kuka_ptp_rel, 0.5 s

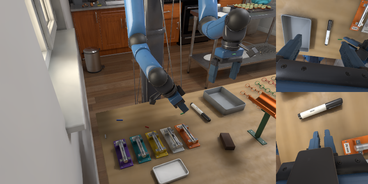R joints 9 10 81 36 -90 -89, 513 -149 900, 9 58 -81, 99 -16 0, 15. L joints -25 31 85 2 -111 -158, 564 -16 1053, 5 -6 -100, -7 -100 5, 94. Torso joints 802. Camera 1049 -581 1442, -77 30 -56, 38 92 -3

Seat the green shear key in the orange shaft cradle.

R: PTP_REL {A1 -1.50, A2 1.57, A3 -3.54, A4 0.03, A5 -3.23, A6 -7.53}
